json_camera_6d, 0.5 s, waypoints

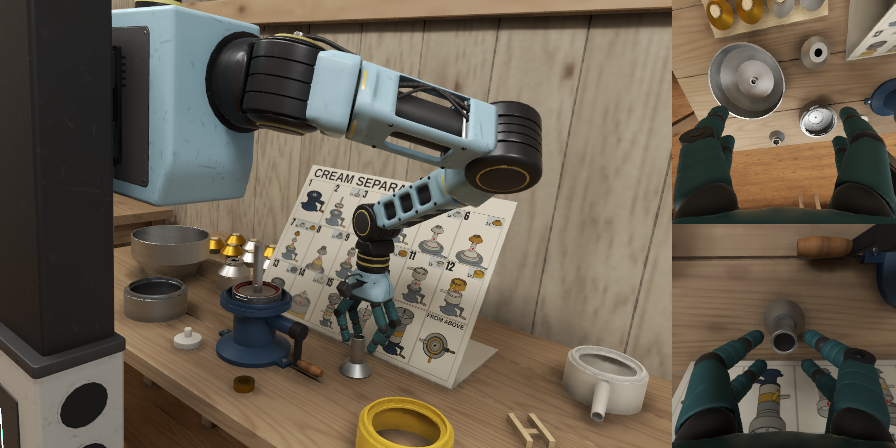R 53 210 944, -9 97 23, -78 -21 59, 40, tips 19 -29 131, 19 28 131, -19 28 131, -19 -28 131. L -359 -142 1234, -9 97 23, 67 23 -70, 112, tips 19 66 131, 19 -66 131, -19 -66 131, -19 66 131. Base. Camera 473, 9 -97 -22
{"right": {"position": [0.053, 0.210, 0.944], "rotation": [-0.621, 0.124, -0.774, -0.779, -0.207, 0.591], "gripper": 0.040, "thumb": [0.019, -0.029, 0.131], "index": [0.019, 0.028, 0.131], "middle": [-0.019, 0.028, 0.131], "ring": [-0.019, -0.028, 0.131]}, "left": {"position": [-0.359, -0.142, 1.234], "rotation": [0.735, -0.092, 0.672, 0.672, 0.227, -0.705], "gripper": 0.112, "thumb": [0.019, 0.066, 0.131], "index": [0.019, -0.066, 0.131], "middle": [-0.019, -0.066, 0.131], "ring": [-0.019, 0.066, 0.131]}, "base": [0.000, 0.000, 0.000]}

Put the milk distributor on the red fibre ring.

{"right": {"position": [0.053, 0.210, 0.944], "rotation": [-0.618, 0.127, -0.776, -0.782, -0.207, 0.588], "gripper": 0.021, "thumb": [0.019, -0.017, 0.131], "index": [0.019, 0.019, 0.131], "middle": [-0.019, 0.018, 0.131], "ring": [-0.019, -0.020, 0.131]}, "left": {"position": [-0.360, -0.142, 1.235], "rotation": [0.735, -0.092, 0.672, 0.672, 0.226, -0.705], "gripper": 0.112, "thumb": [0.019, 0.066, 0.131], "index": [0.019, -0.066, 0.131], "middle": [-0.019, -0.066, 0.131], "ring": [-0.019, 0.066, 0.131]}, "base": [0.000, 0.000, 0.000]}
